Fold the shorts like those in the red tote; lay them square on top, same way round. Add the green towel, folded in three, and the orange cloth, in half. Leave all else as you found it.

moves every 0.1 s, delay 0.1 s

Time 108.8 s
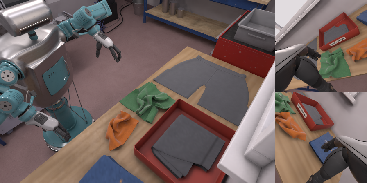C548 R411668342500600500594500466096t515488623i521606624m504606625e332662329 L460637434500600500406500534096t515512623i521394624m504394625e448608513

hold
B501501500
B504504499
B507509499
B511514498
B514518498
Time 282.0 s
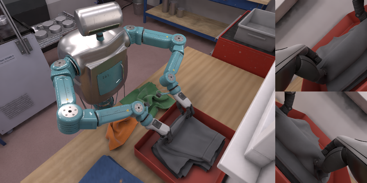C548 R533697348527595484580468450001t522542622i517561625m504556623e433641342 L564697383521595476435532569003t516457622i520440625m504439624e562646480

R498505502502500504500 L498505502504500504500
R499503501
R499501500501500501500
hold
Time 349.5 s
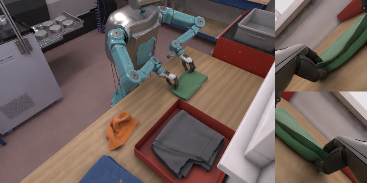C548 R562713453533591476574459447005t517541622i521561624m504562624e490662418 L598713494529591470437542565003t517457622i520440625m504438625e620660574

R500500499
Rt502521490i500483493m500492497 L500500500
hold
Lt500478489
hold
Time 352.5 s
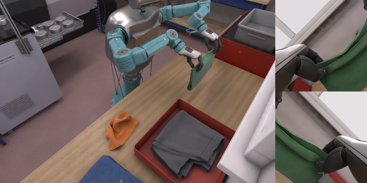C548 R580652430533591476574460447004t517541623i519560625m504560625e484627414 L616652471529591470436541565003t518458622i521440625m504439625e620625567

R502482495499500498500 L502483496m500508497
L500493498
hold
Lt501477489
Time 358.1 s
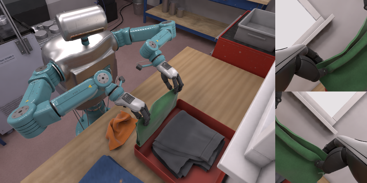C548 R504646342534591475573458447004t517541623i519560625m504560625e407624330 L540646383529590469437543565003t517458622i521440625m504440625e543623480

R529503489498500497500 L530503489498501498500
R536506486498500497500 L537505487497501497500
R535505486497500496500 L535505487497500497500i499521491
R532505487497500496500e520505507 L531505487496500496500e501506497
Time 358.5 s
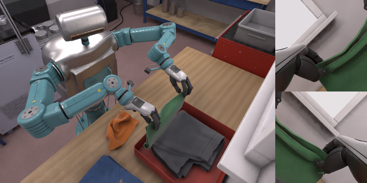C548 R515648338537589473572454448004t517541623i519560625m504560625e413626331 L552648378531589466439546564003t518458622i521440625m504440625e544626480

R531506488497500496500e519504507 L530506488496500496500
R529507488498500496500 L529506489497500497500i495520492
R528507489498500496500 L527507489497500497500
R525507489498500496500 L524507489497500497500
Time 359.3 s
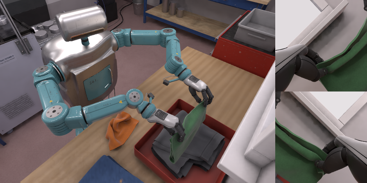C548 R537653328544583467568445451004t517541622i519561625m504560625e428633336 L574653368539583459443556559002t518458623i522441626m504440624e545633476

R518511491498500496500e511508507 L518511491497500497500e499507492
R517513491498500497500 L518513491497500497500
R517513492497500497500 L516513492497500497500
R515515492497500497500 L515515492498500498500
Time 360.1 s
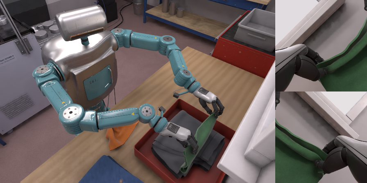C548 R551664321551578463563437454004t517542622i519561625m504560625e437641342 L587664361543577454446563556002t518457623i523440626m504440625e543642470

R503513498 L503514498
R499513502 L499512501
R495512505500500500500 L495512505501500501500
R490512508501500502500e493502494 L491512509
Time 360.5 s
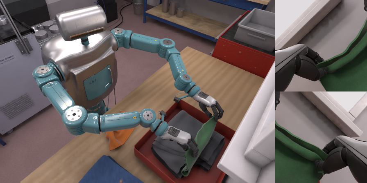C548 R551670320552577463562436455004t517542622i519561625m504560625e438646343 L588670360544576453447565555002t518457623i523440626m504440625e543646469

R486512511502500503500e491499492 L487513512502500502500e503500512
R485512512502500503500 L485513513503500503500
R486512513502500503500 L485511512503500503500
R487513511502500504500 L487513511503500503500
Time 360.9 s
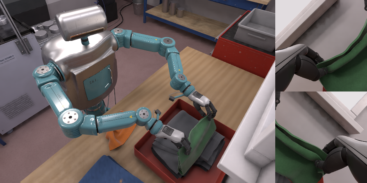C548 R546675325549580465565440453004t517542622i519561625m504560625e435647340 L582675365542579455445561557002t518457623i523440626m504440625e544647473

R489513510503500504500 L489513510503500503500
R489513509503500504500 L490513509504500504500m501509496
R489513509503500504500 L489513509504500504500
R490514508503500504500 L490513508504500503500
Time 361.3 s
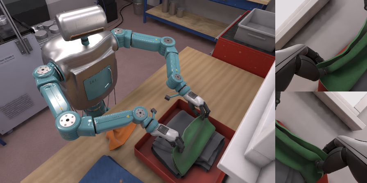C548 R541681329545583468568445451004t517541622i519561625m504560625e432648339 L577681370538583459442555560002t518458623i523441626m504440625e545648477

R491513508503500504500 L491514508504500504500
R492513507503500505500 L492513507504500504500
R492513507503500505500e499498499 L492513507504500504500
R493512506503500504500 L493513506503500503500
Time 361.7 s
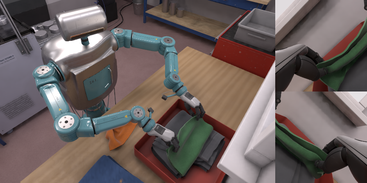C548 R537686333539587472571452449004t517541623i519561625m504560625e430650338 L574686373534587464439549562002t518458623i523441626m505440625e545649479

R494511505503500504500 L494512505503500504500
R495512504503500504500 L495511505504500504500
R495512504503500504500 L495511504504500503500t501475488e500497500
R496512504503500504500 L496511504503500503500e500498499
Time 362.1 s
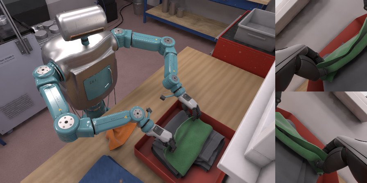C548 R535692335535591476573458447004t517541623i519560625m504560625e430650338 L571692376529590469437543565003t518458623i523441626m505440624e545650480

R496511504503500505500 L496511503503500504500e500499499
R497511503502500504500 L497512503504500504500
R498510502502500504500 L497511502504500503500
R498507501
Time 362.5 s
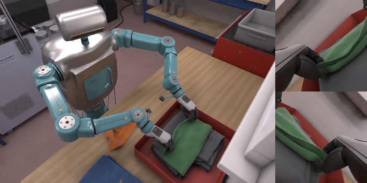C548 R533696337529593479576464446004t517541623i519560625m504559624e430651338 L569696377525593473435536567003t518458623i523441626m505441624e545649479

R499502501
hold
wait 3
R501500500
R501500501 L500501500
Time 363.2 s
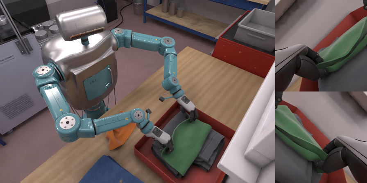C548 R533698337528594480576466445004t517541623i519560625m504559624e430651338 L569697377524594474435535567003t518459623i523441626m505441624e545649479

hold
hold
hold
R500499500502500502500t502521490i501482493m501492497 L500499500502500502500t500477489i497519492m500507497
R499499500504500505500t500510496i501490497m500496499 L499499501504500504500t499489496i497511496m500504499
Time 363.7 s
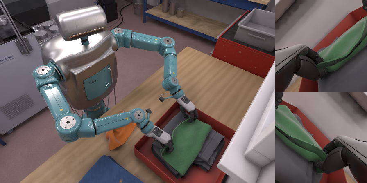C548 R533698337528594480576466445004t517541623i519560625m504559624e431651338 L569698377524594474435535567003t518459623i523441626m505441624e545650479

R498498501504500506500t499493501i501501500m500504501 L499498502505500506500t497507500i498498499m500496500
R498499502504500506500t498492501m500502500 L498499502505500506500t497508501i498499500m500499501
R498498502504500506500t498486501i501508500m500508500 L498498502505500505500t497514501i499493500m500494501
R498498502504500506500t498491501i501504500m500503500 L498498502505500505500t498509501i500496500m500498501
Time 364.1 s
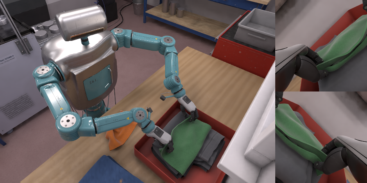C548 R532697338521597485579474444011t516535624i521561625m504562625e432649339 L568697378517597480432526569010t516464624i521440625m504438625e545647478

R497497502504500506500t499490500i500507500m500506500 L498498502505500505500t499509500i500491499m500494500
R497498502504500506500t500498500i500502500m500502500 L498498502505500505500t500501500i500498500m500499500
R497498501504500506500t500494500i500507500m500507500 L498498502505500505500t501504500i500494500m500494500
R498498501504500506500t500499500i500502500m500503500 L498497502505500505500t501501500i500499500m500498500
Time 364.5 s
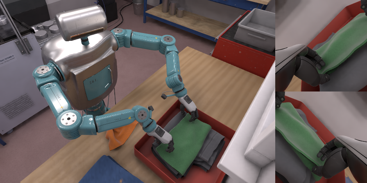C548 R530696339512599491580485442028t515524624i521568625m504567625e433647340 L567697380511599488431516571026t514474624i521433625m504434626e545645476

R498497502504500506500t500494500i500507500m500507500 L498497503505500505500t501507500i500493500m500492500
R498496502504500506500t500498500i500502500m500502500e505491503 L498496502505500505500t500502500i500499500m500498500
R497492502t500493500i500507500m500507500 L498492502t500506500i500494500m500494500e500490497
R497487502t500493500i500507500m500507500 L497486502t500509500i500492500m500492500
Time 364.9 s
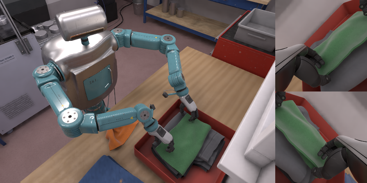C548 R529695340504600497581495442038t515520624i521573625m504574625e435645341 L566696381503600495430506571035t515478624i521428625m504428626e545643474

R495478504 L495478504
R491471506 L490472506
R479472503 L478473503
R466478499 L466477499
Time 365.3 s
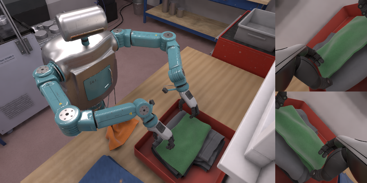C548 R527687342503600498581496442051t515514624i521580625m504580625e434640339 L563687382503600496430505572051t515486624i521421625m504420626e545638476

R460480496 L459480496
R461482497e467488484 L461481496501500501500e497486492
R475488499 L476488498e497489493
L491496499
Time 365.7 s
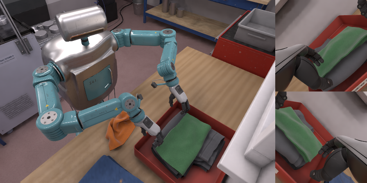C548 R512678341504600497581495442052t515514624i521580625m504580625e421636332 L548678382503600496430505572052t515487624i521420625m504420626e544633474

hold
L501501500500500500500
hold
hold
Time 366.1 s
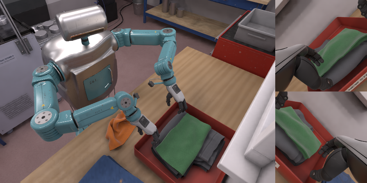C548 R510677341503600498581496442052t515514624i521580625m504580625e419635332 L546677382502600496430504572052t515487624i521420625m504420626e544631473

R486501500i500499500m500499500 L484501500t500499500
R472502500t500501500i500498500m500498500 L467502499t500498500i500501500m500501500
R464502500t501505500i500497500m500499500 L458502498
R466503500t500502500i500498500m500498500 L460503498t500498500i500502500m500502499
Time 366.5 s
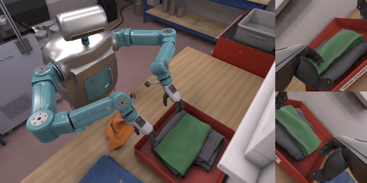C548 R504677341503600497581496442051t515514624i521580625m504580625e414635330 L540678382502600496430504572051t515486624i521420625m504420626e543631472

R469505501t501505500i500497500 L464505499t500496500i500502500m500502499
R471506502t500500501i500499500m500498500 L465506499t500499500i500502500m500502500e495497485
R473507502t500503500i500497500m500499500 L467507499t500496500i500503500m500502500e494497484
R475508502t500499500i500499500m500498500 L469508499t500499500i500502500
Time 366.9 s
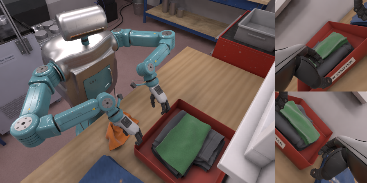C548 R491679342504600497581496442044t515518624i521577625m504578625e402637327 L524679382503600496430505572046t515483624i521422625m504422625e541631466

R477509503m500499500 L472510499t500496500i500502500
R479510503t500500499m500498500 L475510500t499500500i500501500
R482512504501500501500t500501500 L477512500501500501500m500501500
R484514504502500502500i500499500 L479514500i500501500m500502500
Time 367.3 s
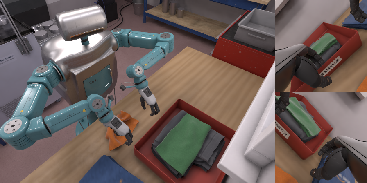C548 R481683343503600497581496442043t515517624i521575625m504576625e393639326 L512683382503600496430505572041t515481625i521425625m504424625e539632459

R485519504t500504500i500497500 L480518500501501502500
R485522504501500502500t500501500i500498500m500499500e490506500 L481521500501501502500t500499500i500501500m500502500
R486526504501500502500t500504500i500497500m500498500e491507500 L483526500502501502500t501496500i500502500m500501500e495511488
R488527503501500502500t500501500i500499500 L484528500t500498500m500501500
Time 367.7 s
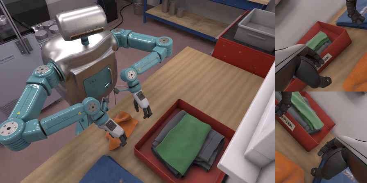C548 R474690345501600499581499442039t515520624i521573625m504575625e388642326 L503690382500600498431502572041t515482625i521425625m504426625e537636454

R490530504501500502500t500502500i500498500m500499500 L487530500501501501500t501495499i500503500m500501500
R492529505t500499500i500501500 L489529501501501501500t500501500i500501500
R495519503501500501500 L494519501501500501500t500501500i500499500
R498508501 L497507500i500499500
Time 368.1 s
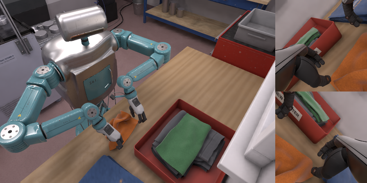C548 R470702347499600501581501442036t515522624i521572625m504573625e386647326 L497702382499600500431499573035t515478624i521428625m504427625e534642450

hold
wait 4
L501500500
hold
hold
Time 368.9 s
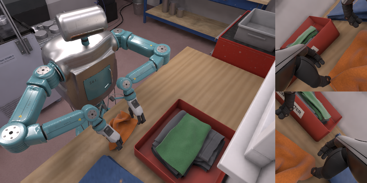C548 R469704347498600501581502442038t515521624i521573625m504573625e385647326 L497704382498600500431499573037t515479624i521427625m504427625e534643449

hold
R501509498 L500509501
R502518496 L500518501
R501521496 L500521501
R501517497 L499517501e499507499
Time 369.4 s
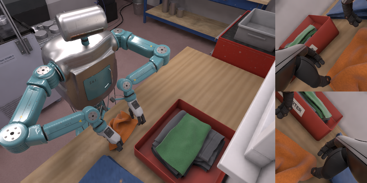C548 R470708347498600501581502442038t515521624i521573625m504573625e386649326 L497708383498600500431499573037t515479624i521427625m504427625e534646449

R500512498 L500512501
R500508499 L500508500
R500505500 L500505500
R500503500 L500503500
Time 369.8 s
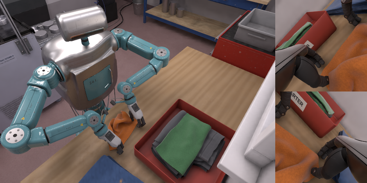C548 R470713346498600501581502442038t515521624i521573625m504573625e386652327 L497713383498600500431499573037t515479624i521427625m504427625e534648449

R500502500
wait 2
Rt500502500i500498500m500498500 L500502500t500498500i500502500m500502500
R499502501t500505500i500497500m500499500 Lt500495500i500503500m500501500
R498502501501500501500t500502500i500498500m500499500 L499502501501500501500t500498500i500502500m500501500
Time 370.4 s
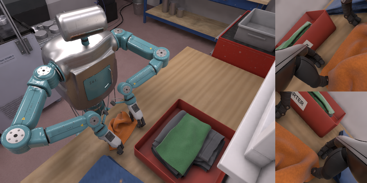C548 R470714346498600501581502442037t515521624i521573625m504573625e386652327 L497714383498600500431499573037t515479624i521427625m504427625e534649449

Rt501504500i500497500m500499500 Lt501495499i500503499m500501500
R499502500t501513497i500491498m500495499 L500502501t501487497i500508498m500505499
R498502501t502524493i499484496m500491498 Lt500496500i500504500m500504500
Rt503528490i499482494m500489497 L499501501t500501501i500499501m500501501
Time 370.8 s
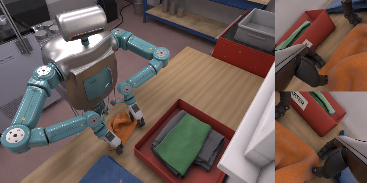C548 R469714346497600502581504442029t515525624i521568625m504571625e386652327 L496714383497600502431497573028t515474624i521432624m504429625e534649449

R499501500t502521492i499486495m500491497 Lt501494499i500504500m500502500
R499500501t501512496i500491497m500494499 L499501501t502481494i500513496m500507498
R498500501m500496500 L499501501t503474490i499518494m500510496
R498500501t502509497i500490497 Lt502478491i499515495m500510497
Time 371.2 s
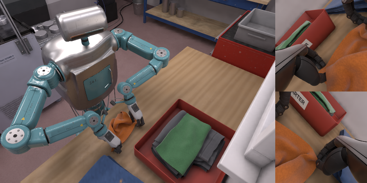C548 R469714347497600502581504442000t516544619i520558622m504559622e385652327 L496714384497600501431497573015t516466622i521438624m504434625e534649449

R498500501500500501500m500498500 L499501500t501483493
Rt501506499i500490498 L499500501i500512496m500505499
R499500501t501504499i500491498m500499501 L499500501501500501500t501484493i500513495m500505499
R499500501m500499501 L499501501t501483493i500514495
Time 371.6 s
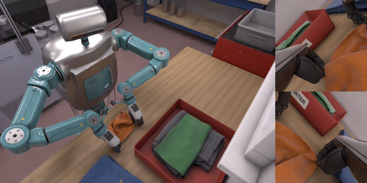C548 R468714347497600502581504442000t516545620i521558624m504557622e385652327 L496714384497600501431497573002t517458620i520442623m504441623e534649449

R499500501501500501500t501506498i499491497m500498500 L499501501i499515495m500506499
R499500501m500498500e501496500 Lt501482492i499516494m500506498
R499500501t501509497i499490496m500497499 L499501501t501481492m500507498
R498501501t502514494i499486494m500496498 L499501501501500501500i499517493
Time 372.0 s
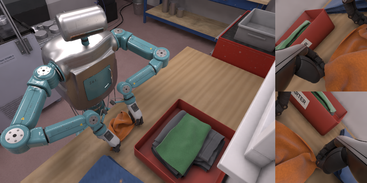C548 R468714347496600503581505442000t516545620i521556624m504556623e385652327 L495714384497600502431496573001t517458621i521442624m504442624e534649449

R498501501501500501500m500496499 L499501501
Rt502511496i499487495 L499501501t502480491m501507497
Rt502508497m500498500
Rt502505498i499492497 Lt502481492i501517494
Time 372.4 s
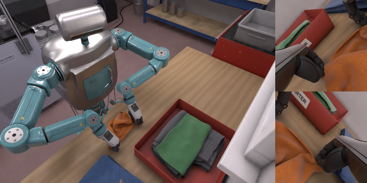C548 R467714348495600504581507442000t515549619i521553623m504553623e385651327 L495714384496600503431495573001t516458622i519442624m504442624e533649449

Rt503508497i499489496m501497499 Lt502481491
Rt504514494i499485494m501495498 Lt502480491i500518493m500508497
Rt504515493i499484493 Lt501479490i499519492
R500499500t504516492i499483492m500494497 L500501500
R500498500 L500499501t502478490m501508497
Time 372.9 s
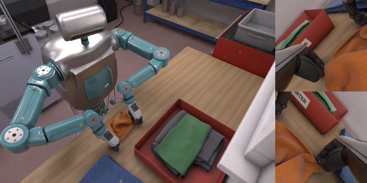C548 R467714348495600504581507442000t513549620i520554624m505553623e385651327 L495714384496600503431495573000t516458622i519442625m504443624e533649449

R500498500
hold
Lt502477489i501520492
Rt501493504i499499501m500499502 Lm500508496
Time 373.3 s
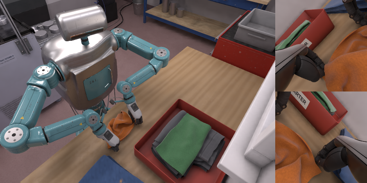C548 R467714348495600504581507442000t514550620i522552624m504553623e385651327 L495714385496600503431495573000t516458622i519442625m504443625e534649449

hold
Rt501494504i499497501m500498502 Lt500476489m500509496
Rt501498502i499494499m500496500
Rt501500502i500493498m500495500
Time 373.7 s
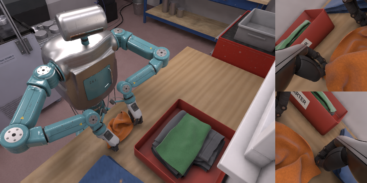C548 R467714348495600504581507442000t514545623i522553626m504552626e385651327 L495714385496600503431495573000t520459623i527443625m504445624e534649449

Rt501502501m500495500 Lt499475488
Rt501503500
Rt502509496i498490497m501495497
R500499500t502511495i498490496
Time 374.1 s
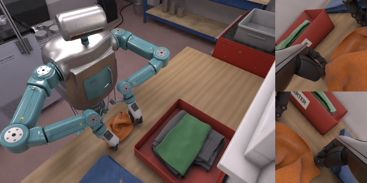C548 R467714348495600504581507442000t514544625i523551626m503549627e385651327 L495713385496600503431495573000t520459623i527443625m504445624e534649449

R501495499t502504497i499495498m500501498
R501491499t501499499i499502500m500503499
R501491499t502491500i500509501m500512501
R501494500t502496501i500503500m500504500
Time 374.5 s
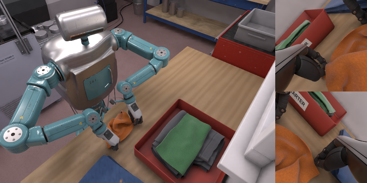C548 R467711348495600504581507442000t513543624i522550625m504551625e385650327 L495713385496600503431495573000t520459623i527443625m504445624e534649449

R501497500499501499500t502493501i500507500m500507500
R500498502498501498500t501498500i500508500m500501499
R499499504498500497500t500493500i500512500m500507500
R499499505499500498500t500498500i500505500m500501500
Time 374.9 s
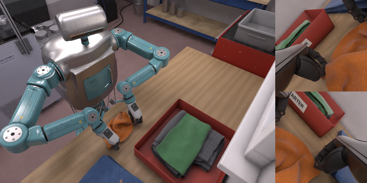C548 R467710348497600502581504441006t515536624i521556626m504558625e385650327 L495713385496600503431495573000t520459623i527443625m504445624e534649449

R500500505499501498500t500494500i500507500m500506500
R500500505498501498500t500497500i500503500m500502500
R499500504498500498500t500492500i500508500m500508500
R499501503499500498500t500488500i500511500m500511500
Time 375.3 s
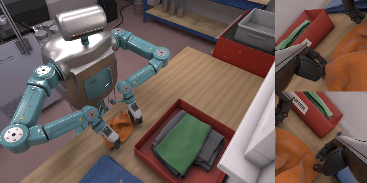C548 R467710350500600500580500440018t515531624i521563626m504563625e385651327 L495713385496600503431495573000t520459623i527443625m504446624e534649449

R498503501
R499505501
R499507501
R499507501
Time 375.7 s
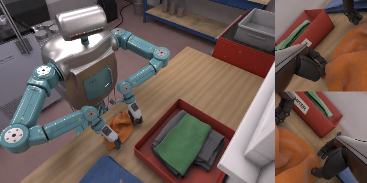C548 R467711351501600499580499440039t515520624i521574626m504574625e384652327 L495713385496600503431495573000t520459623i527443625m504446624e534649449

R500506500
R500505500
R500505500
R500504500
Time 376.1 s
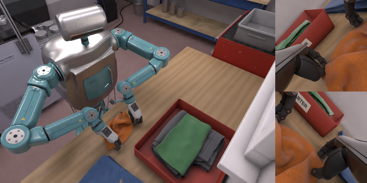C548 R467713351501600499580499440039t515519624i521574626m504574625e385653327 L495713385496600503431495573000t520459623i527443625m504446624e534649449

hold
hold
R500503500501500501500t501502500i500498500m500499500
R499503500501500502500t501508499i500494499m500497499
R499503500t502517497i499488498m500494499
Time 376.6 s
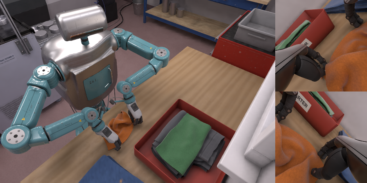C548 R467714351501600500580500440039t515520624i521574626m504574625e385653327 L495713385496600503431495573000t520459623i527443625m504446624e534649449

R499503500t503526493i499483496m501491498
R499503500t503527491i499483495m501490497
Rt502518494i500488496m500492498
R499501501t500507498i500494498
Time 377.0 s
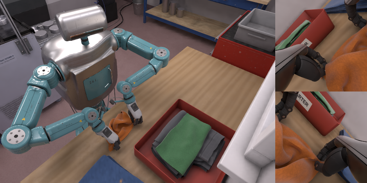C548 R466714351499600501580501440006t517541619i520559623m505565623e385653327 L495714385496600503431495573000t520459623i527443625m504446624e534649449

Rt500504499i500495499
R498501501t499502501i500495500m500499501
Rt499500501i500496500
Rm500499501
